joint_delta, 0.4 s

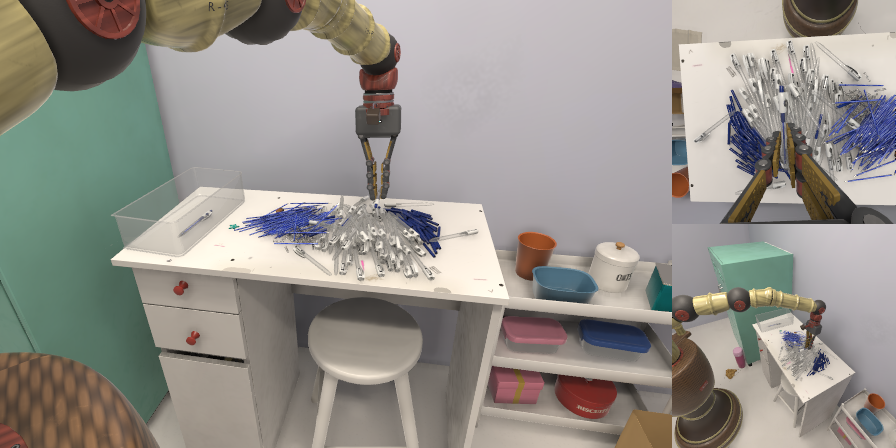R joints -31 69 7 33 -5 77 -14, 743 398 826, -6 -13 -99, -72 69 -4, 8. Torso joints 186. Camera 203 -236 1184, 49 73 -47, 83 -56 -2

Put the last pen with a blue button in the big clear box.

R500494503506500497500498
